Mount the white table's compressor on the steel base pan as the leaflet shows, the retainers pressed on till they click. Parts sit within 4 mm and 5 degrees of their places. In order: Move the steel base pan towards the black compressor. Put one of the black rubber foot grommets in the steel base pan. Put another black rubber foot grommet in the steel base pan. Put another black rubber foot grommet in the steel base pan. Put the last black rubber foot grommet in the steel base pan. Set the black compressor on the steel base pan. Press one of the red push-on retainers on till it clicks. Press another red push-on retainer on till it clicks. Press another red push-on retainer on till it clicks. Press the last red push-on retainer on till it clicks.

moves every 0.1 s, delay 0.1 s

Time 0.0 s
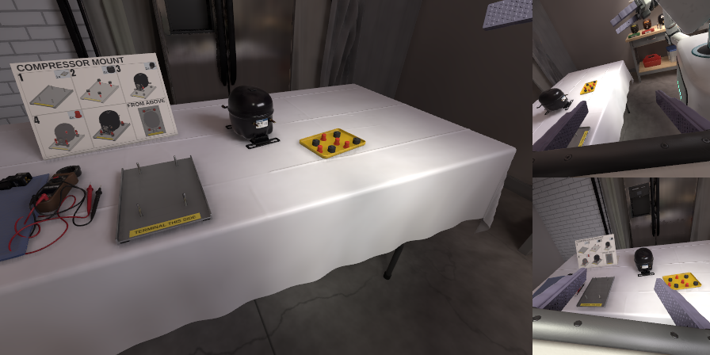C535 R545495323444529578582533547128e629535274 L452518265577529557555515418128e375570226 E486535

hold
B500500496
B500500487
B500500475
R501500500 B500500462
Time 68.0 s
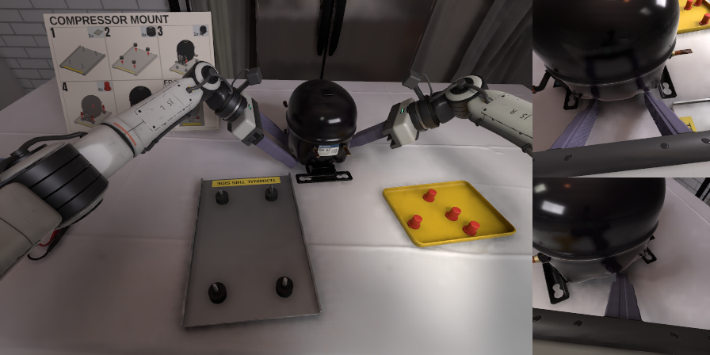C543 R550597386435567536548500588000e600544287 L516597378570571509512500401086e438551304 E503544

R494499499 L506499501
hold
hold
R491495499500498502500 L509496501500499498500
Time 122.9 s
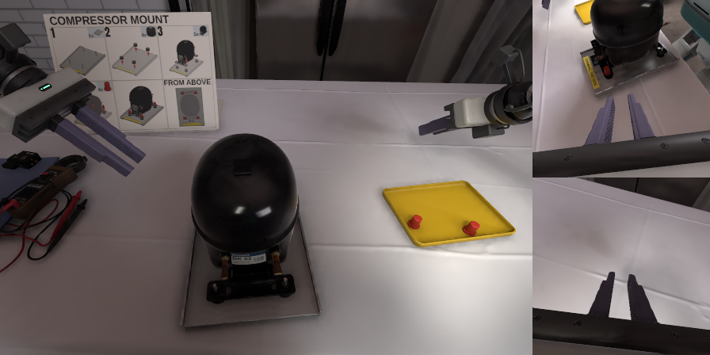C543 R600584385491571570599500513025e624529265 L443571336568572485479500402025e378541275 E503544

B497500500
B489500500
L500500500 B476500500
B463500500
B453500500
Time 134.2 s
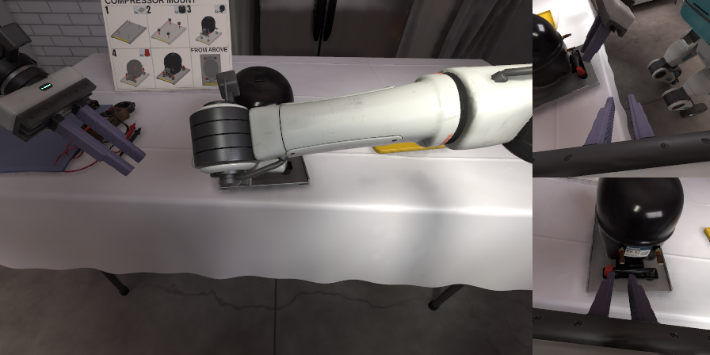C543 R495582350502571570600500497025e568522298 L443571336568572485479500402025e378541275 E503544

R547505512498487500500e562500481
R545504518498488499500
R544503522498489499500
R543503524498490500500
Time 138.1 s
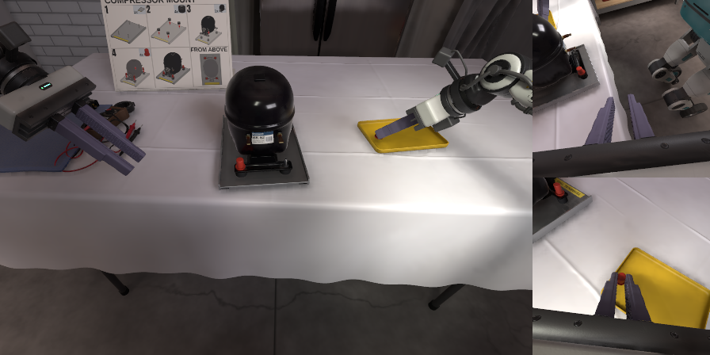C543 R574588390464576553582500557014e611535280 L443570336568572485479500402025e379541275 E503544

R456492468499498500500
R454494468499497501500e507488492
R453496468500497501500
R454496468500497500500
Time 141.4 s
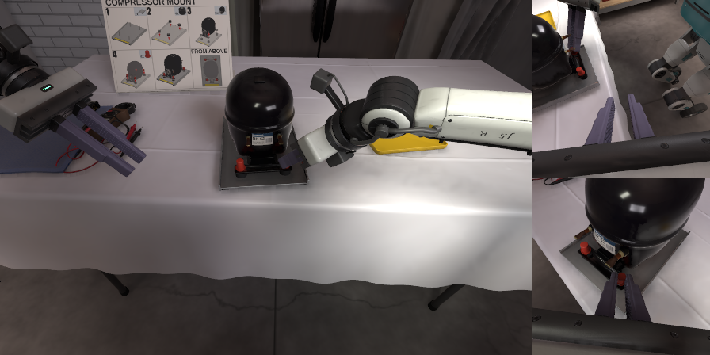C543 R511588359458575551577500564014e603527286 L443571336568572485479500402025e378541276 E503544

hold
R501512500
R501506500
R501502500
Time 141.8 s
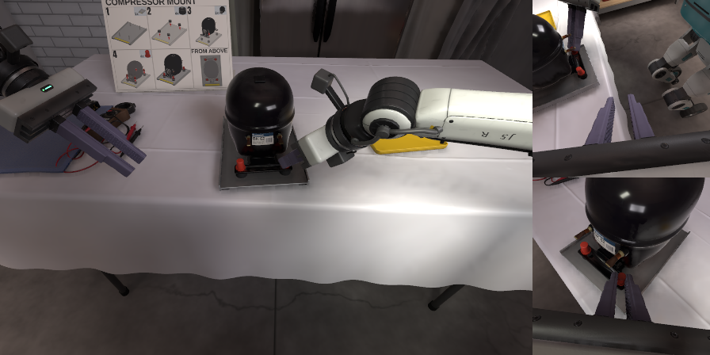C543 R511588359458575551577500564014e603527286 L443571336568572485479500402025e379541275 E503544

R501499500
R500498500e497493501
Re499494500
hold
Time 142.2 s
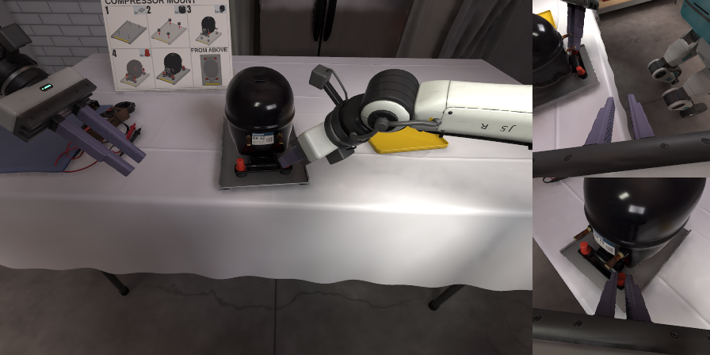C543 R511587359459577549577500564014e602525286 L443571336568572485479500402025e379541275 E503544

hold
R501494500
R501490500
hold
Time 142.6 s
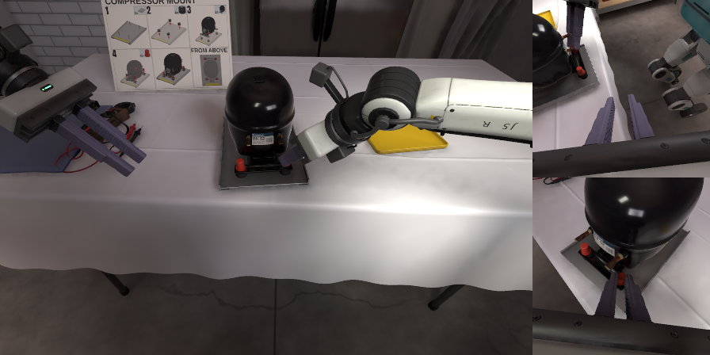C543 R511586359459577549577500564014e602525286 L443571336568572485479500402025e379541275 E503544

R500500500
R500505500
R500507500
R501506500
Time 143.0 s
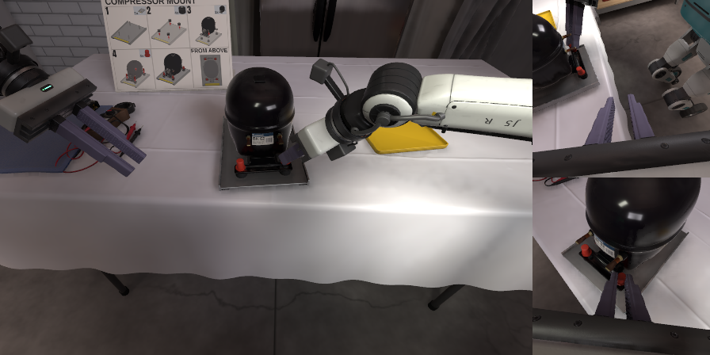C543 R511586359459577549577500564014e602524286 L443571336568572485479500402025e379541275 E503544

hold
hold
R500504500
R500508500
R500513500
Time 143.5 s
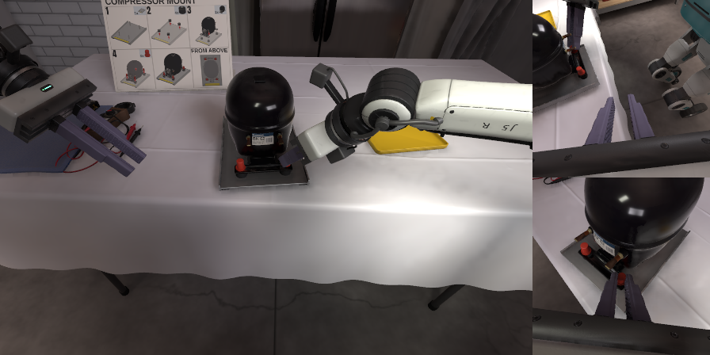C543 R511587359459577549577500564014e602525286 L443571336568572485479500402025e379541275 E503544

R501517500
R501520500
R501523500
hold
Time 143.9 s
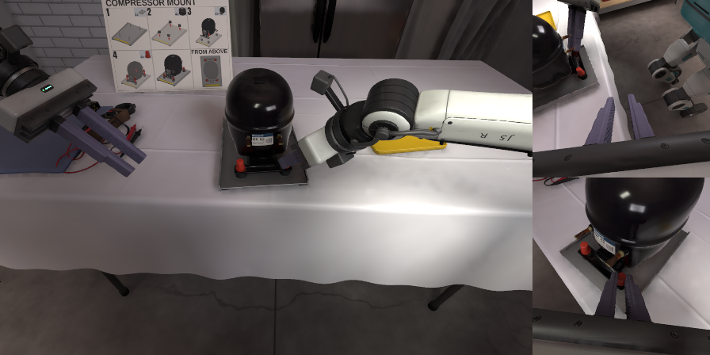C543 R511588360457574552577500564014e603527286 L443571336568572486479500402025e378541276 E503544

hold
R501515500
R501507500
R501503500
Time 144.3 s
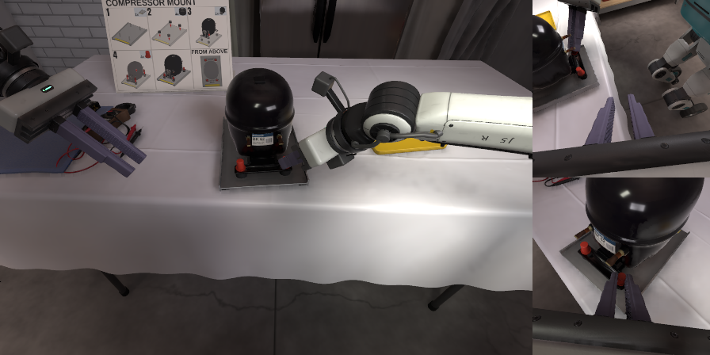C543 R511588359457574552577500564014e604527286 L443571336568572485479500402025e378541276 E503544

R500499500
hold
R500498500
hold
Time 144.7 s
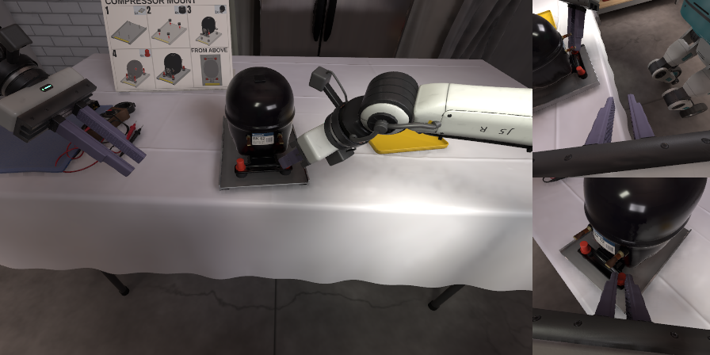C543 R511588359459577549577500564014e602526286 L443571336568572485479500402025e378541275 E503544

hold
R501498500500500500511
hold
hold
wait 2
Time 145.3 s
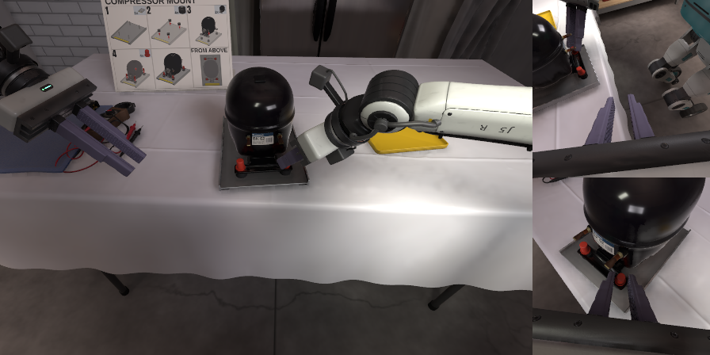C543 R512587359459577549577500564025e602526286 L443571336568572485479500402025e378541275 E503544

hold
R504498495
R511493486
R518486477e522490482
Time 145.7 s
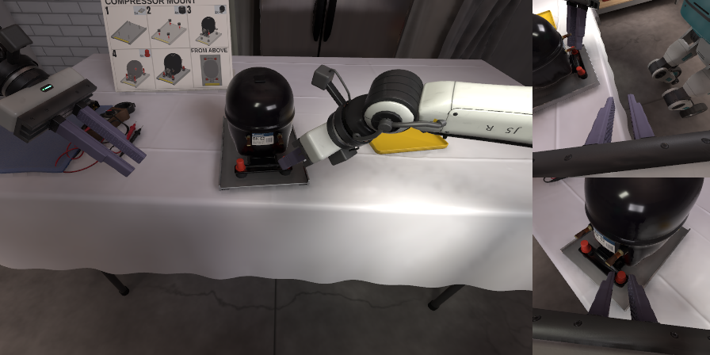C543 R513587357459577549577500564025e603526285 L443571336568572485479500402025e379541275 E503544

R522479471e525487477
R523475469e526488474
R522472468
R520474471
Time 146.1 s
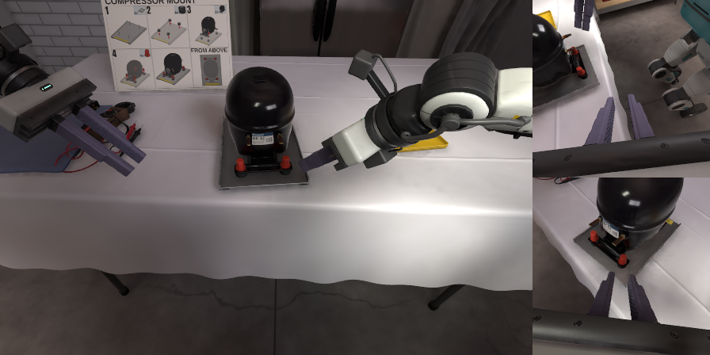C543 R522577345459576550577500564025e614521276 L443571336568572485479500402025e378541275 E503544

R516479476
R510487485
R504494494
hold
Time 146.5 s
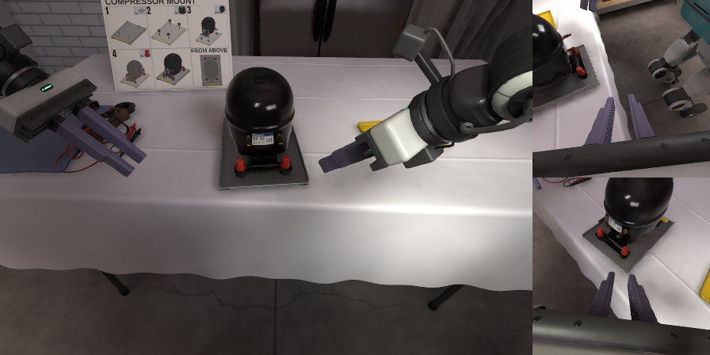C543 R528569336459577549577500564025e622519266 L443571336568572485479500402025e378541275 E503544

R500500500
hold
hold
hold
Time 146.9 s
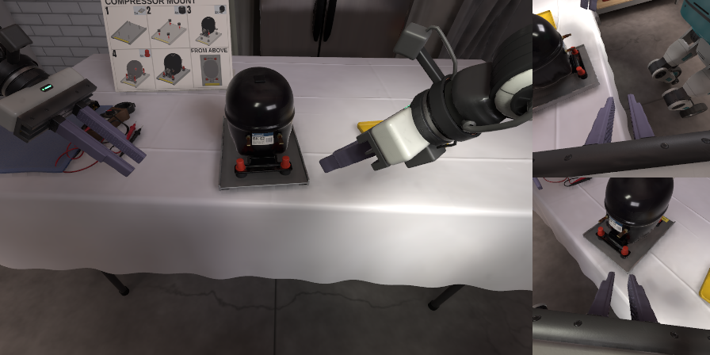C543 R528569336459577549577500564025e622519266 L443571336568572485479500402025e378541275 E503544

hold
hold
hold
hold
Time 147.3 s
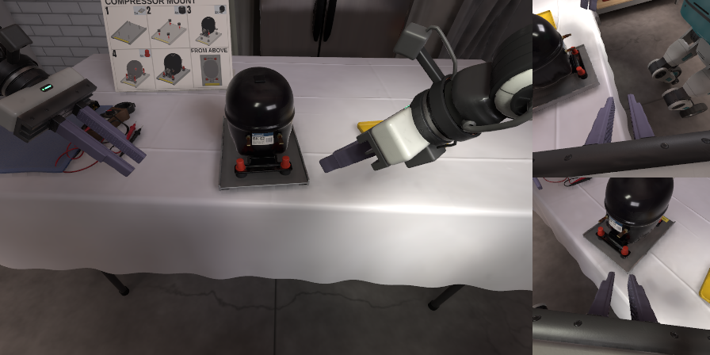C543 R528569336459577549577500564025e622519266 L443571336568572485479500402025e378541275 E503544

done
